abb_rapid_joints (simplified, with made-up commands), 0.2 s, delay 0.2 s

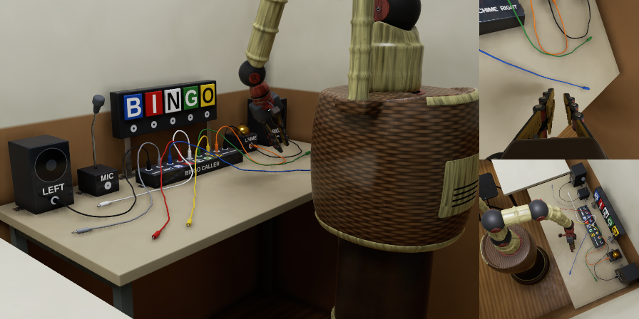R joints -5 9 78 71 -57 36 73, 491 -98 899, 3 -50 -87, -30 -83 47, 20. Torso joints 391. Base. Camera -696 1089 1308, 73 -62 -27, -65 -76 0
MoveAbsJ [-4.8,9.2,78.1,71.3,-56.9,36.3,72.8], v10, fine, tool0;
g_MoveTo 20.4;
Set_torso [390.8];
Set_base [0.0,0.0,0.0];

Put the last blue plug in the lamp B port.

MoveAbsJ [8.7,9.4,78.0,68.1,-41.2,36.1,90.1], v300, fine, tool0;
